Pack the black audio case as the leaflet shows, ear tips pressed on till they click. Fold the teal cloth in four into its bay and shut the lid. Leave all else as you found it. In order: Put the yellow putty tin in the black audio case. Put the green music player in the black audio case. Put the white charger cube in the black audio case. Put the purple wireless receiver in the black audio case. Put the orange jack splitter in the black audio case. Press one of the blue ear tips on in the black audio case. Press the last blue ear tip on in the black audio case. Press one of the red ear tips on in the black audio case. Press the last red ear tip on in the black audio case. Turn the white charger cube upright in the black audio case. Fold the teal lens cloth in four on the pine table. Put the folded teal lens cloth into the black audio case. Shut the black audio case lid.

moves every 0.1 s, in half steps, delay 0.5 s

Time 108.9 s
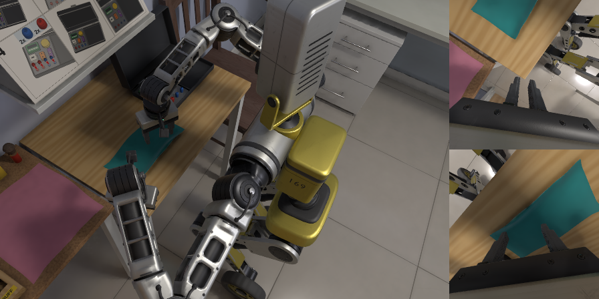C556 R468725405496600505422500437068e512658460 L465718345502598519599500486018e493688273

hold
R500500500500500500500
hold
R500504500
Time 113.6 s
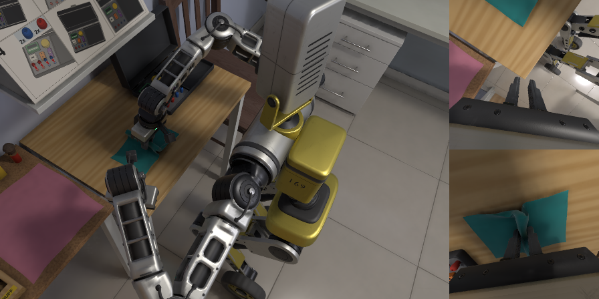C556 R461733403481598496452487413015e512664465 L465718345502598519599500486018e493688273

R500490500528500484500
R500482500528500486500
R498468500517500491500
R496462503506500497500
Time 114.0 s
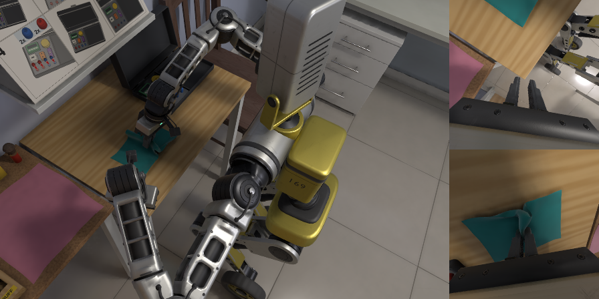C556 R461733403477596487452477415005e513665467 L465718345502598519599500486018e493688273

R498474502e505482495
hold
hold
hold
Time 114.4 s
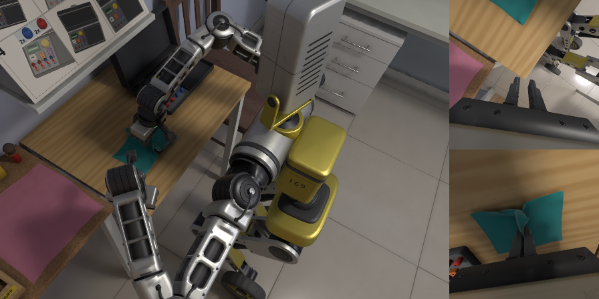C556 R461730403487599506451499413003e510661456 L465718345502598519599500486018e493688273

R500518500
R502536500
R502542498
R502538498500500500512
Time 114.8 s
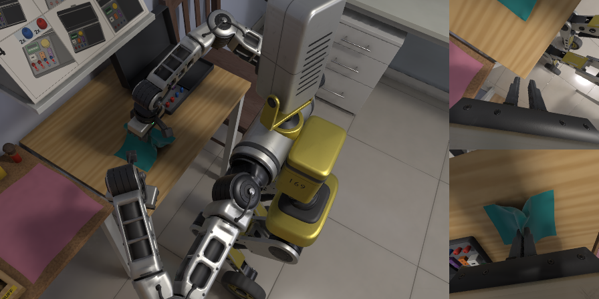C556 R460725403488599507451500413003e511659456 L465718345502598519599500486018e493688273

R502526500
R502516500500500500517
R500508500
R500506500500500500525
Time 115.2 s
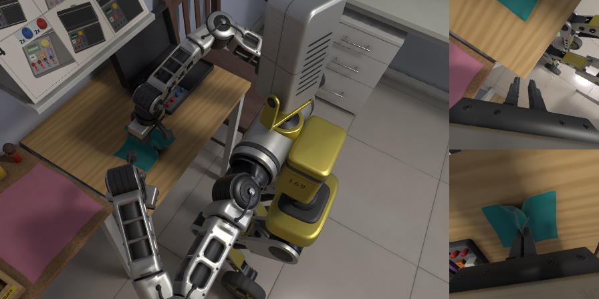C556 R461730403488599507451500413003e510662456 L465718345502598519599500486018e493688273

R500506500
R500506500500500500525
hold
R500506500500500500530
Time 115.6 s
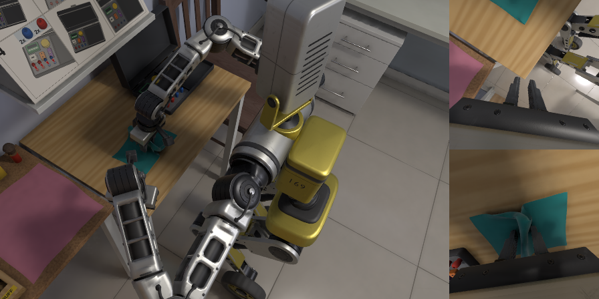C556 R461735403488599507451500413030e509664456 L465718345502598519599500486018e493688273

hold
hold
R500506502
R500504502
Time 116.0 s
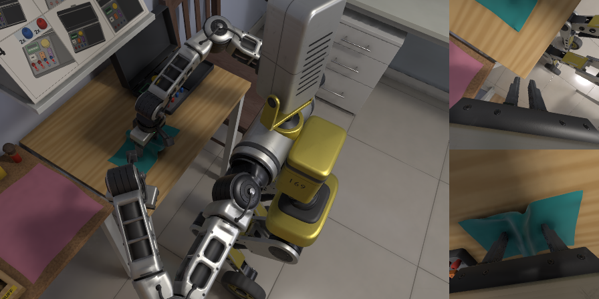C556 R461735403487599507451500413080e509664456 L465718345502598519599501486018e493688273

R500494502
R500478500500500500490
R500456500500500500460
R500444500500500500466
R500460500
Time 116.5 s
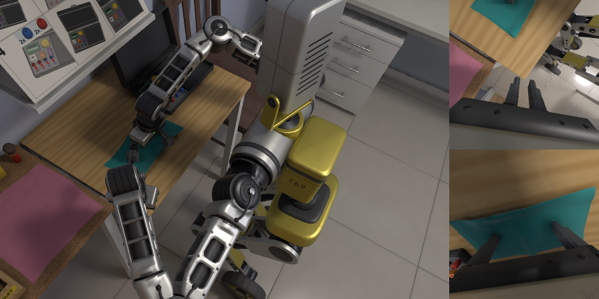C556 R461735403487599507451500413110e509664456 L465718345502598519599500486018e493688273

hold
hold
hold
hold
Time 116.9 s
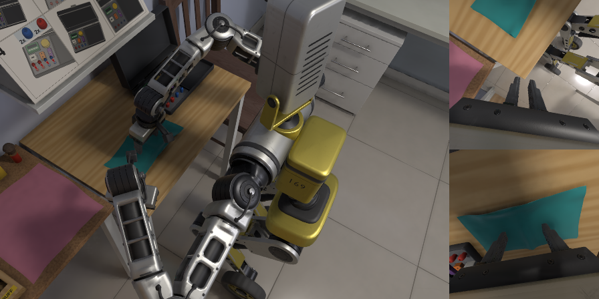C556 R461727403487599507451500413068e510660456 L465718345502598519599500486018e493688273

hold
R500514500500498498503
R500530502500496498500
R500534502500494500500
R502530502
R502526502
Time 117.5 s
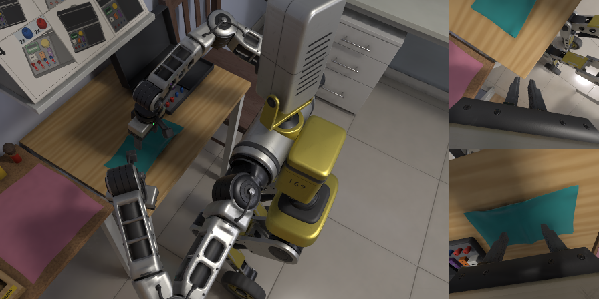C556 R461725403487599507451500413068e511659456 L465718345502598519599500486018e493688273

R500522502
R500518500
R500516500
R498510500
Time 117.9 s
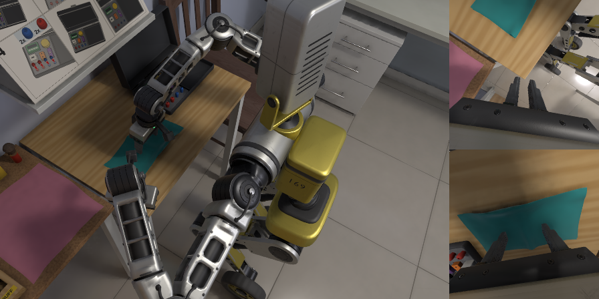C556 R461732403488599507454500411071e510663456 L465718345502598519599500486018e493688273

R498512500500500500490
R498512502500498500490
R498512502500500498490
R496512503500500498490
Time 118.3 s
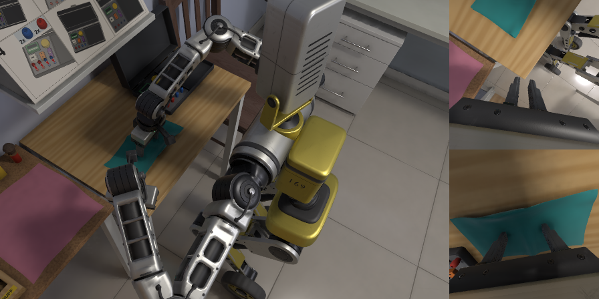C556 R461735403487599506454500411071e509664457 L465718345502598519599501486018e493688273

R496512503502500500490
R498512502502500500490
R499512504500500500490
R499512504500500500490
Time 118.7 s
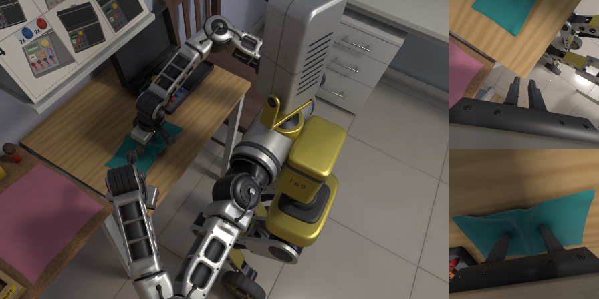C556 R461735403488599506454500411057e509665457 L465718345502598519599501486018e493688273

R497512505502500500490
R496512503502500500490
R496512503500500500490
R499510504500500500490
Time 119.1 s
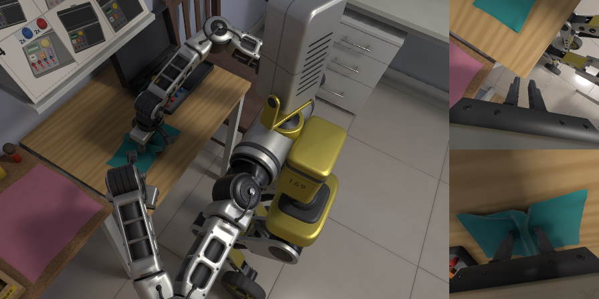C556 R460735403488599506454500411038e509665457 L465718345502598519599501486018e493688273

R499508504502500500491
R500502502502500500493
R500496502502500498495
R500484502
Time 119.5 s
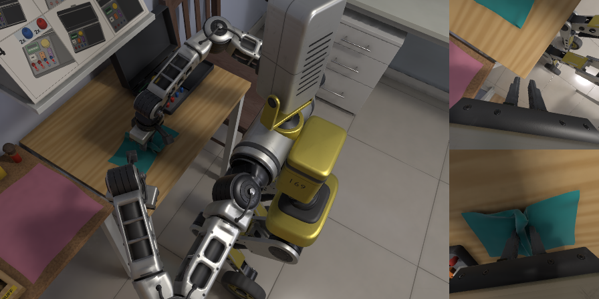C556 R460735404487599506454500411019e509665456 L465718345502598519599501486018e493688273

R500470502500500500500
R500458502
R500456500
R500472498
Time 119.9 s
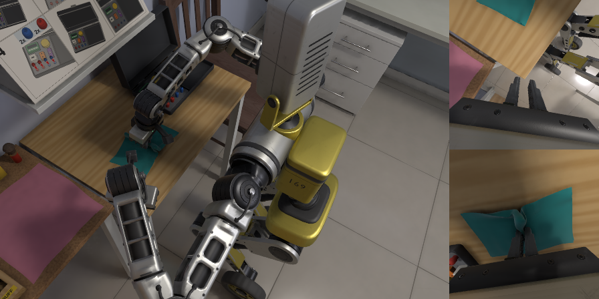C556 R460734404488599507455500411004e509665456 L465718345502598519599500486018e493688273

R500490500
hold
R500500500
hold
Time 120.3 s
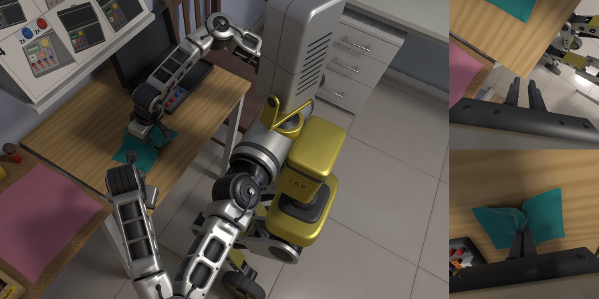C556 R460727404488599506455500411003e510661457 L465718345502598519599500486018e493688273

R500496500
R505474505e509480505
R510448513
R516434524496502503500
R521430533494502503500
R527430543492502503500
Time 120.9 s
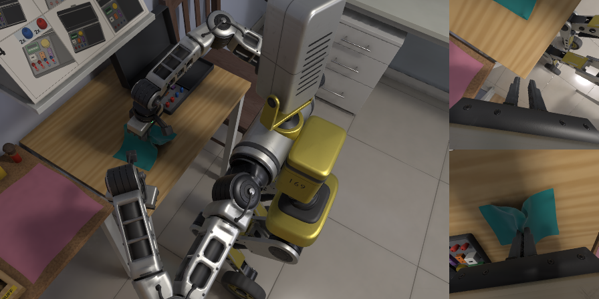C556 R460725404488599507455500411003e511660457 L465718345502598519599500486018e493688273

R530434550490502503500
R530446562487502506500
R531458572483502509500
R533476584479504511500e575510596
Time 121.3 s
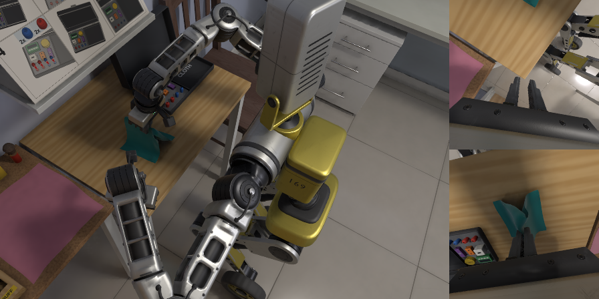C556 R462714408487599505454498411003e516653463 L465718345502598519599500486018e493688273

R532490590477504511500e586524598
R528498593479502511500
R520500592479500511500
R511502589481500509500
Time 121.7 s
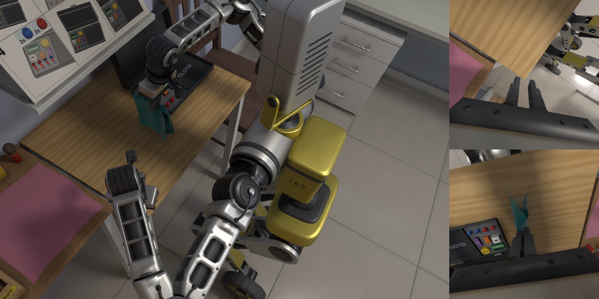C556 R469701420482598497453488413003e527650479 L465718345502598519599500486018e493688273

R505504588485500508500
R501506589485500508500
R501508587485502508500
R501516577489502506500e545528519
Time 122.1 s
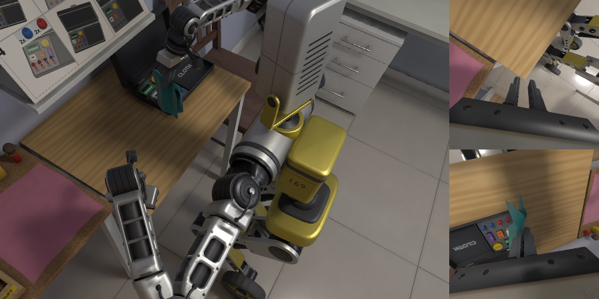C556 R475698440473594481453470417003e546658499 L465718345502598519599500486018e493688273

R503524562491500505500e539524514
R506530554491500505500
R508534551492500503500
R511538549494500503500
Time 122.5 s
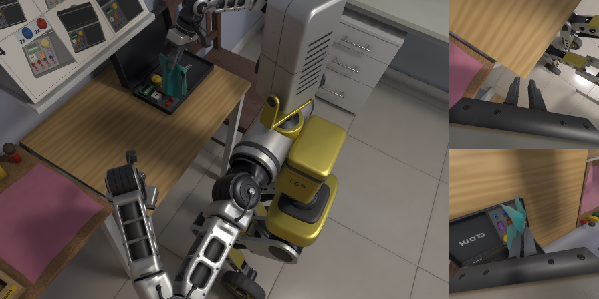C556 R476699459467589469456456422003e559667507 L465718345502598519599500486018e493688273

R517540544495500505500
R520542541495500505500
R522542539494500503500
R522542539494500503500
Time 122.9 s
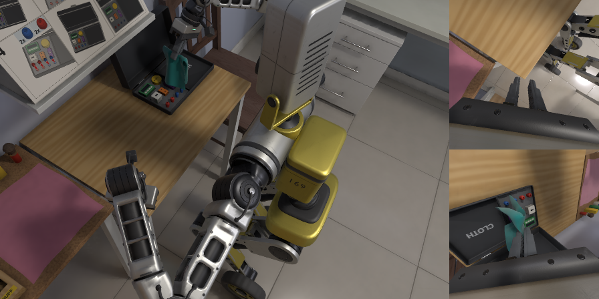C556 R477705473463585463457449425003e567673510 L465718345502598519599500486018e493688273

R522542537494500503500
R519538534
R517536532498500500500
R517534530496500501500
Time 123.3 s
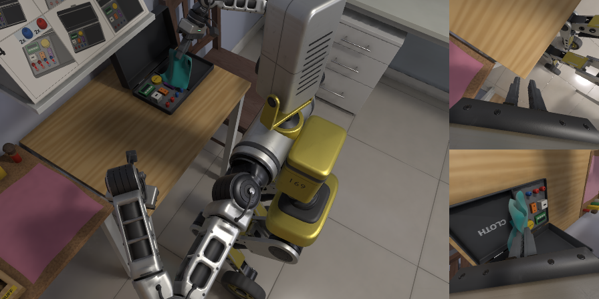C556 R481713483460582459459444428003e575679512 L465718345502598519599500486018e493688273

R517536530
R516536528498500502500
R514532526
R511518517
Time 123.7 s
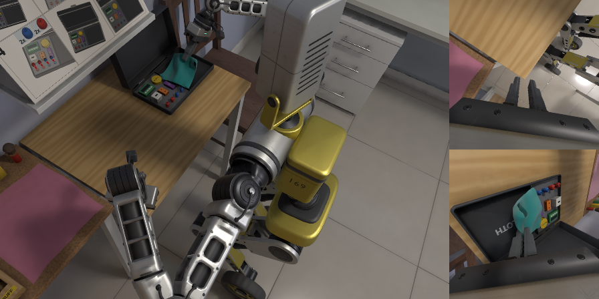C556 R485722490459580456460441430003e580683512 L465718345502598519599500486018e493688273

R503506506
hold
hold
hold
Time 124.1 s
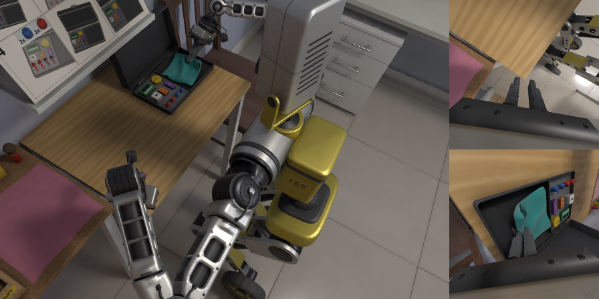C556 R489730497458579454461439431003e584685512 L465718345502598519599500486018e493688273

R502498500498500500506
R502498502498500500510
R503496504
R503494506
R511488519502500500500
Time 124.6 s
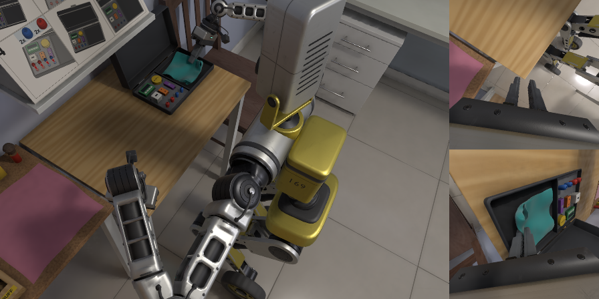C556 R490731498458579455461439431003e584686512 L465718345502598519599500486018e493688273

R519480532504500497500
R525470529515500492500
R523462519526500486500e502472498
R519460503535500479500
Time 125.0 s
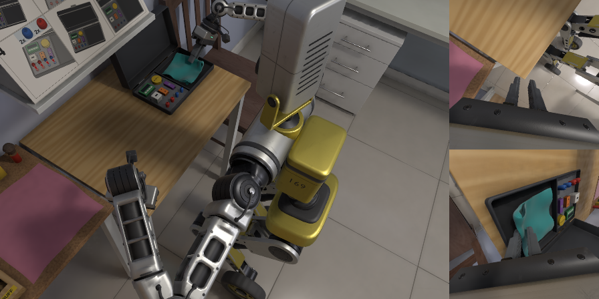C556 R490731499458578454461439431013e584686512 L465718345502598519599500486018e493688273

R510460486541500476500
R502460471543500475500
R497458466543500475500
R497464468539500478500
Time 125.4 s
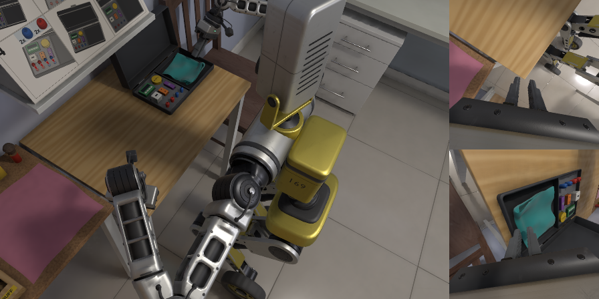C556 R494726504461583460459446427013e586682512 L465718345502598519599500486018e493688273

R496472472532500481500
R498484484519500489500
hold
hold
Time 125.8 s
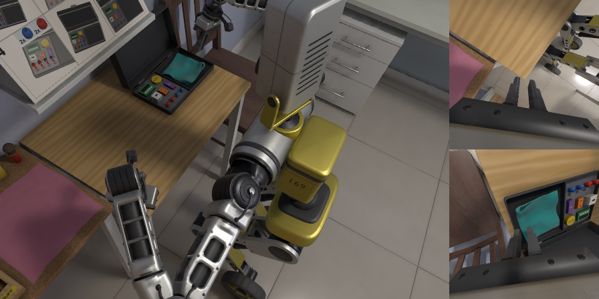C556 R496717500477597488452478415013e578675511 L465718345502598519599500486018e493688273

hold
R528502484500500500540
R556504467500500500540
R577504458500500500522e561504503
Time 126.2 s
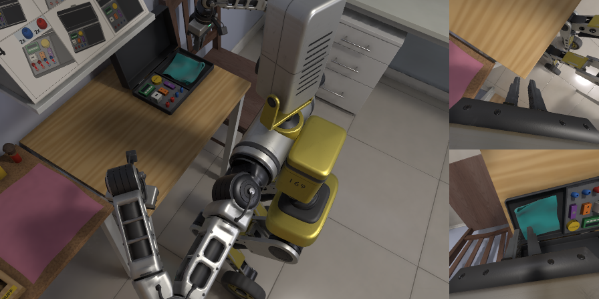C556 R495711496488599508450501413013e570671510 L465718345502598519599500486018e493688273

R580502452500500502500e565506500
R562494452506500511500e556506498
R530482459511500523500e540500496
R470466478519500536500
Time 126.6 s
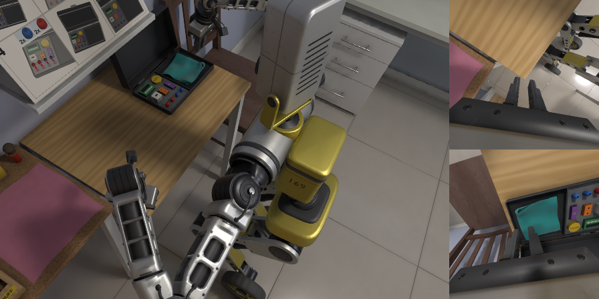C556 R500712494488599508450501413049e575672511 L465718345502598519599500486018e493688273

R419456498525500545500
R396450507527498548500
R394448510528498550500
R394450510528500550500
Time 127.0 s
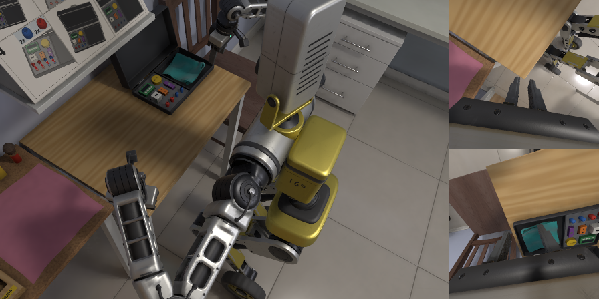C556 R514711484482598511450501413055e587672511 L465718345502598519599500486018e493688273

R394450510528500550500e449490496
R394450510530500550500e445494494
R394450510530500550500e440500493
R397458513525500545500
